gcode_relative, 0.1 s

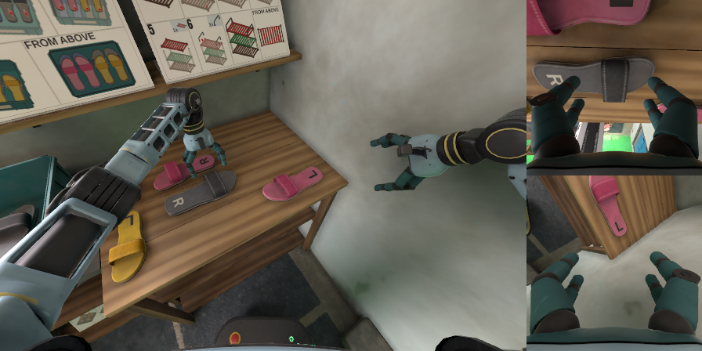R 465 -297 234, 49 31 -82, 86 1 52, 94, tips 18 -55 131, 19 56 131, -19 55 131, -19 -55 131. L 587 188 101, -15 -9 -98, 52 -85 0, 89, tips 19 52 131, 19 -53 131, -19 -53 131, -19 53 131. Base. Head 0 50. Camera 130 -1 596, 64 0 -77, 0 -100 0

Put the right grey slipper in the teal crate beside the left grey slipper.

T1 G91 G1 X0.0 Y0.0 Z0.0 A0.0 B0.0 C0.0 S95.1
T2 G91 G1 X-0.9 Y-0.4 Z-11.1 A0.0 B0.0 C0.0 S68.0
T2 M100 (thumb) 0.0 -2.5 0.0
T2 M100 (index) 0.0 1.8 0.0
T2 M100 (middle) 0.0 1.8 0.0
T2 M100 (ring) 0.0 -1.8 0.0
